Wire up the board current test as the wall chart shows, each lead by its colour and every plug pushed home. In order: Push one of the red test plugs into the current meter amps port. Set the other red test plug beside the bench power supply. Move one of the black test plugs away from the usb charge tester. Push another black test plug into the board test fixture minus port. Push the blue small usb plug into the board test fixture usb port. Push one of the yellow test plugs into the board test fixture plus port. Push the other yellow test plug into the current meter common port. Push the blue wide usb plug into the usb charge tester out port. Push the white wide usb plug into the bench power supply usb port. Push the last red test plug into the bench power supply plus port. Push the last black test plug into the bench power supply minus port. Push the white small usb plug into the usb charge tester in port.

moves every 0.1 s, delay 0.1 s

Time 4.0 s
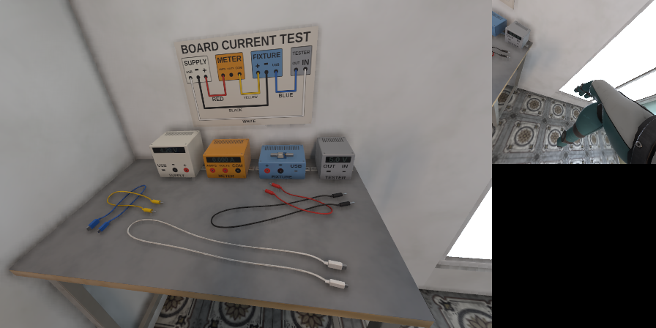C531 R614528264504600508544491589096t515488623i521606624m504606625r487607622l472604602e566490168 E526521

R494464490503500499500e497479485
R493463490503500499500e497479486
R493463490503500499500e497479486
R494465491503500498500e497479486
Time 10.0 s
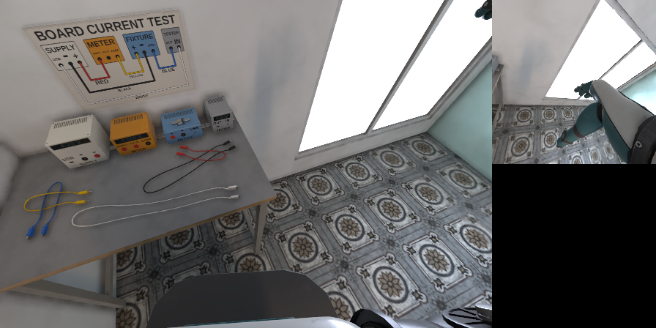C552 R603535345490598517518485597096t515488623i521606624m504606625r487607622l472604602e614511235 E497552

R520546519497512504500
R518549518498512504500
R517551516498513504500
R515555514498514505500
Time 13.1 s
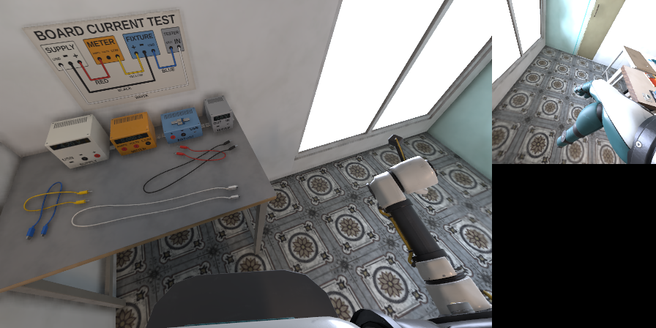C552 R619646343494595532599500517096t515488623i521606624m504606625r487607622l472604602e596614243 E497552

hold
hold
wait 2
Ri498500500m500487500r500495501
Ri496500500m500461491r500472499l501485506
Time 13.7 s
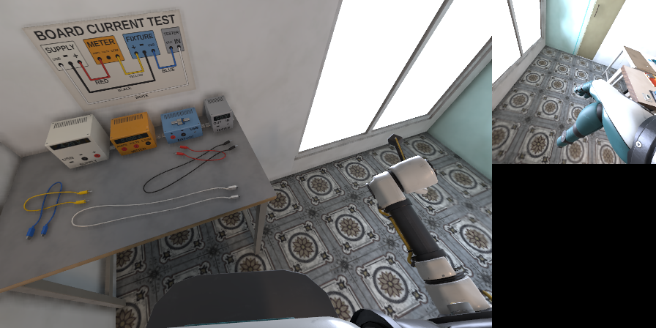C552 R618645343494595532599500517096t515488623i521606624m504606625r487607622l472604602e595614243 E497552

Ri495500500m501444468r501440477l505454502
Rm502454454r502441452l507437478
Ri498500500m502477460r505466447l506453454
Rm501494479r503492468l504481457
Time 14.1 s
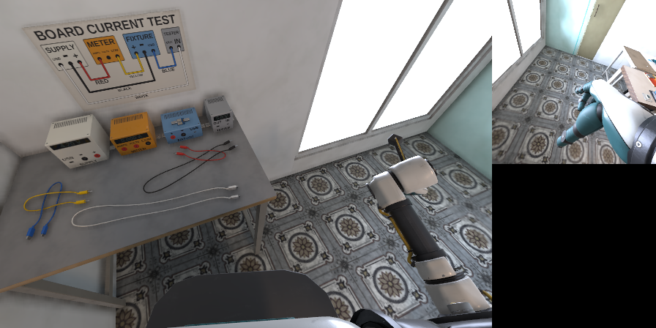C552 R618645343494595532599500517074t515488623i516605624m505550596r488548600l475558604e595614243 E497552

Rr500500489l500500479
Rr500500497l500502495
Rl501500497 B500501502
Rl501500498 B502507509
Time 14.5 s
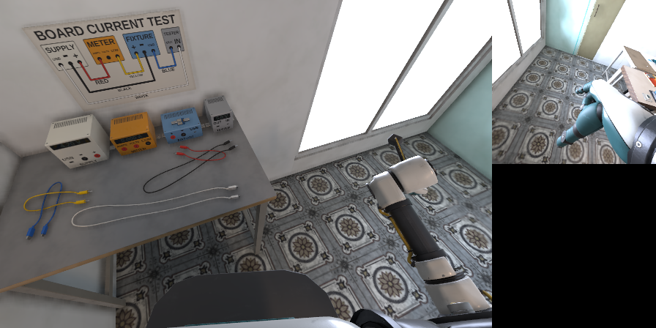C552 R618645343494595532599500517072t515488623i516605624m506544575r490540567l478539562e595614243 E497552

B505516521
B509526534
R495497503500500499500 B511534545
B513542555
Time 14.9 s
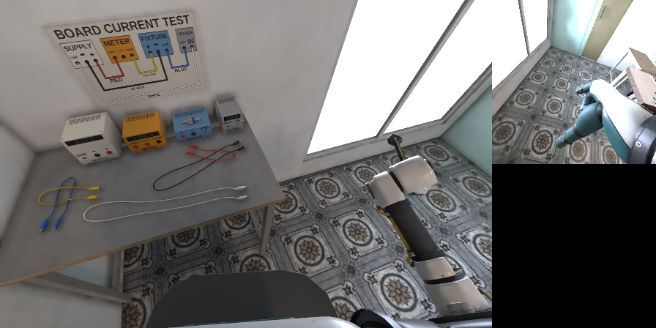C552 R617646343494595532599501517072t515488623i515606624m506544575r490540566l479539560e593614244 E497552

B514549563
R499499499 B516554571
B516557575
B516559577
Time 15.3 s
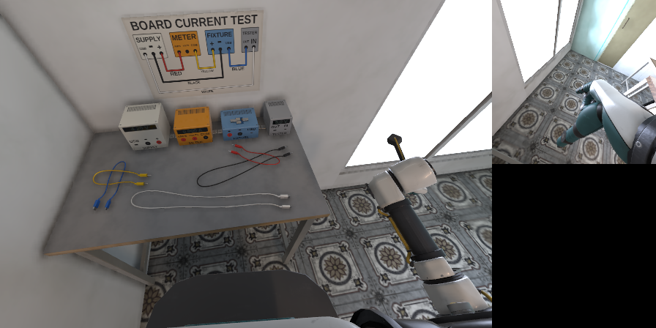C552 R618645343494595532599500517072t515488623i515606624m506544575r490540566l479539560e594614243 E497552

B516560579
B516558577
B516555572
B515551566
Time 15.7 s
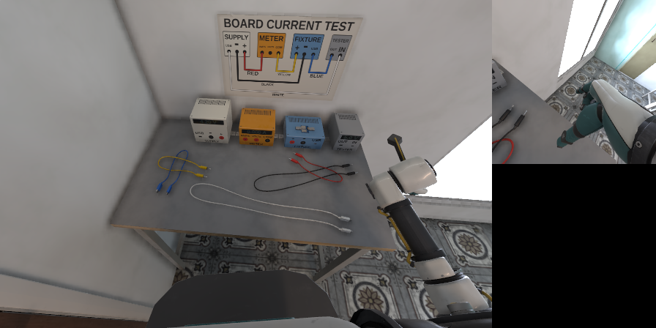C552 R618645343495595532599500517072t515488623i515606624m506544575r490540566l479539560e596614242 E497552

B513544558
B511537549
B509529539
B506519526
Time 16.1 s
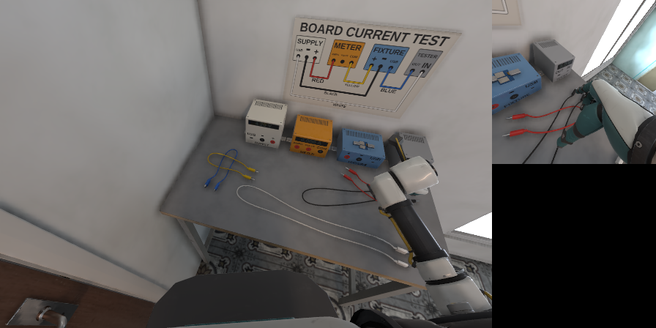C552 R619645342495595532599500517072t515488623i515606624m506544575r490540566l479539560e597614242 E497552

B503510514
hold
hold
hold
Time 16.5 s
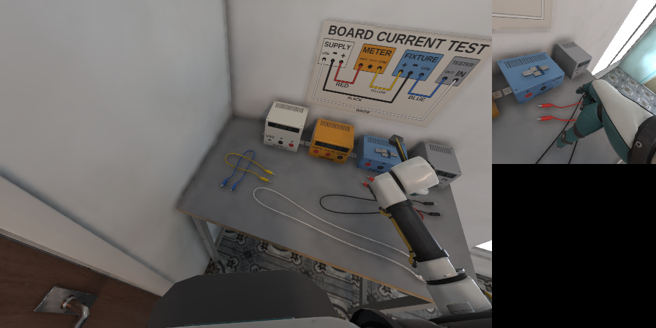C552 R619645343495595532599500517072t515488623i515606624m506544575r490540566l479539560e597614242 E497552

hold
hold
hold
hold
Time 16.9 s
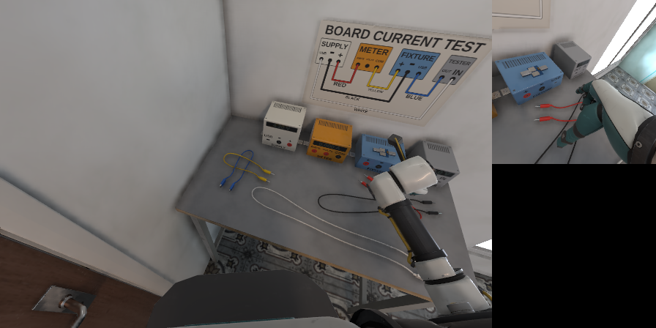C552 R618645343494595532599500517072t515488623i515606624m506544575r490540566l479539560e595614243 E497552

hold
R500500500500499500500t500501500i500499500
R499507500500495500500t500512501i500489501
R499515500500490500500t500512501i500488501
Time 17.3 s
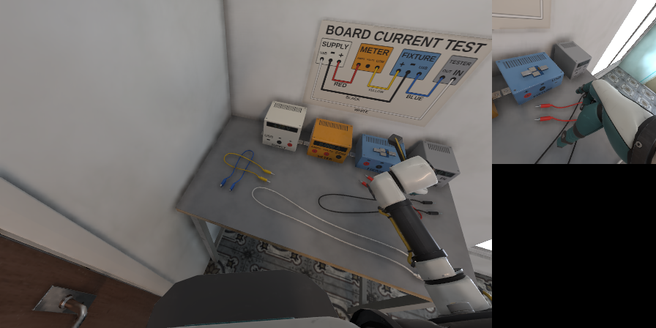C552 R618645343494595532598500517072t515488623i515605624m506544575r490540566l479539560e595614243 E497552

R499523499500486500500t500513499i500485495
R499528499500483500500t500511493i500486487
R500528500501482500500t500513486i500486483
R500526500501483500500t501511485i501489488
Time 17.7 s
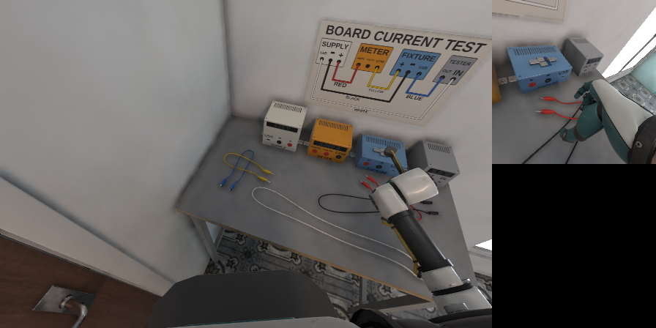C552 R618654343489595530594500535045t515504622i516585620m506544575r490540566l479539560e597613238 E497552

R500520500501486500500t501512489i501490495
R499514500500491500500t501512494i501490499
R499506500500495499500i501489500
Rt501510499i501495500
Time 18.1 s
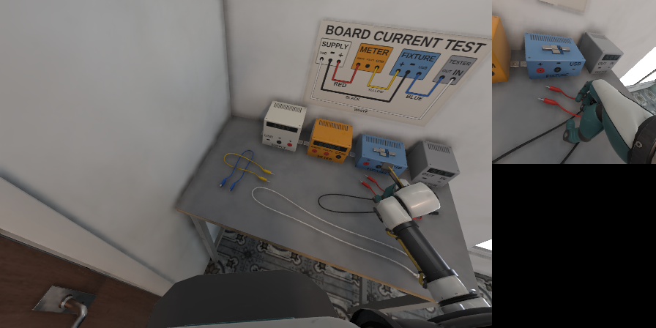C552 R618664343483595528585500553023t516520607i517571608m506544575r490540566l479539560e597612235 E497552

Rt500503500i500500499
Rt500500499i501496498m500500498r500501499l500500499
Rt500498500i500498500m500500499r500501500
Rt501502500
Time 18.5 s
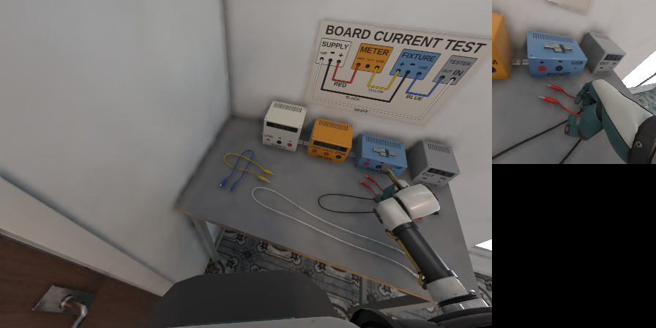C552 R618664343483595527584500554013t517527606i518566607m506544574r490540566l479539560e597613235 E497552

Rm500500501
Rt500503499i500497499
Rt501509497i502490496m500500498r499500497l500500498
R497501508500499500500t500502499i501497499m500501500r499500500l500499500
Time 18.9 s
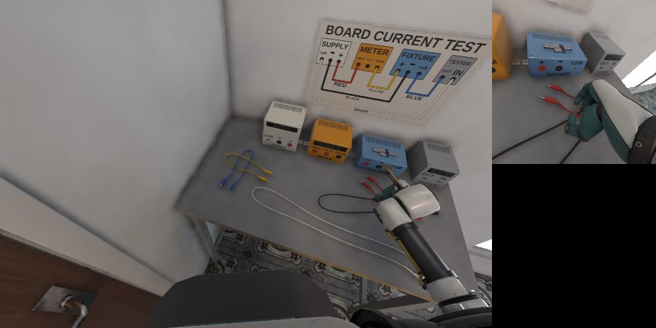C552 R618664343483595527584500554010t518529606i518564608m506543574r491541566l479539559e597613235 E497552

R493505520500496500500t500499501i500503501m500500501l500500501
R490508528500494500500r500500502
R489508528500493500500
R492508521500495500500i499501501
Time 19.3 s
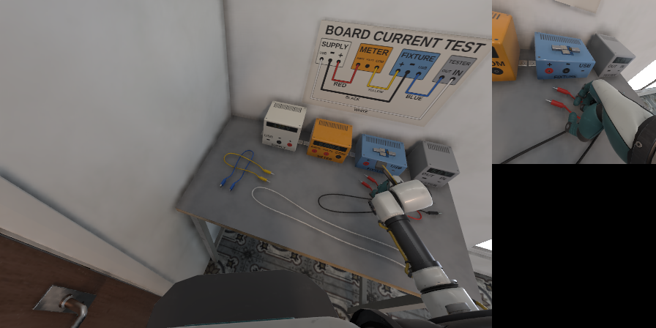C552 R616667349481595526581500558008t518530606i518563607m506544574r490540566l479539559e592617242 E497552

R495508512500497500500
R497509505
R498509501
R498511499
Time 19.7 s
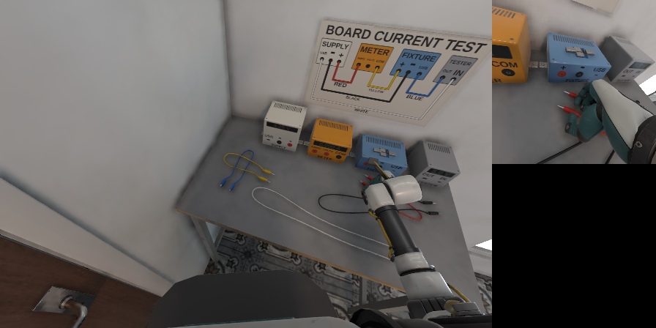C552 R614670356480595526578499563009t518530606i518563607m506543574r490540566l479539560e587620248 E497552

hold
R499510499i500502501
hold
Ri499503502
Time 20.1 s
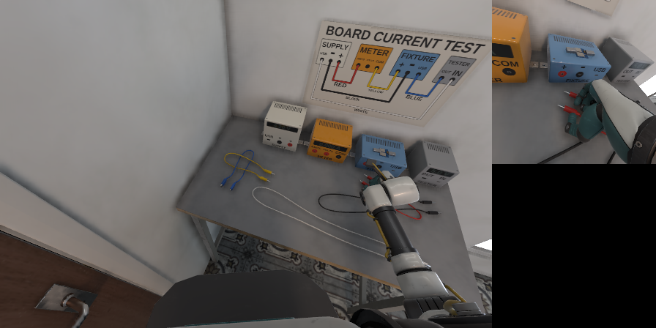C552 R615670357482594527578497563008t518530606i518562606m506543574r490540566l479539560e586621250 E497552

Rt500501500
Rt500505500i500498502
hold
Rt500504500i500498502
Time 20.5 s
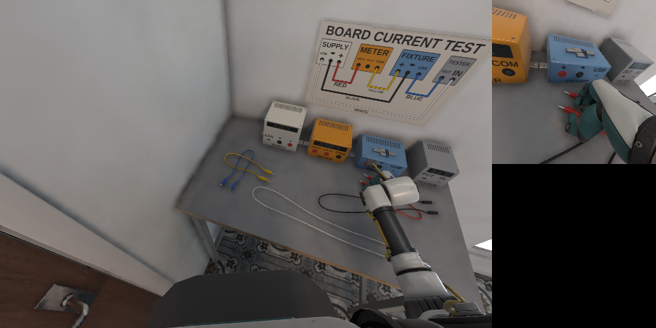C552 R615670357482594528578497562007t518531606i518562606m506543574r490540566l479539560e586621250 E497552

Rt500503500i500498502
Rt500498500i499503502
Rt500500499i501497499m500500499r500500499l500500499
Rt500504498i501494497m500500497r500500497l501500497
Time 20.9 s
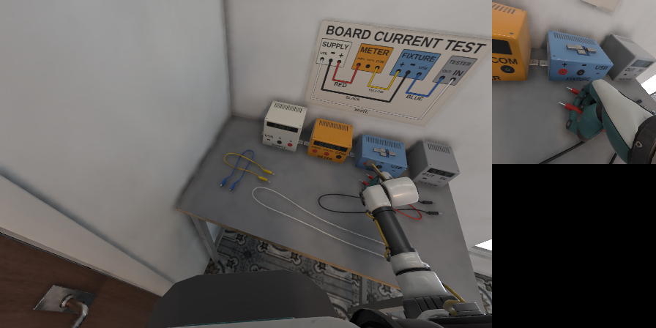C552 R615672356480595526578499562001t518535605i518559607m506543574r490540566l479539560e586621249 E497552

Rt500507497i501492496
R498500499m500500497r500500497
R499496499t500508498i501492497m500500497r500500497l501500498
R496487500499502501500m500500497l501500498
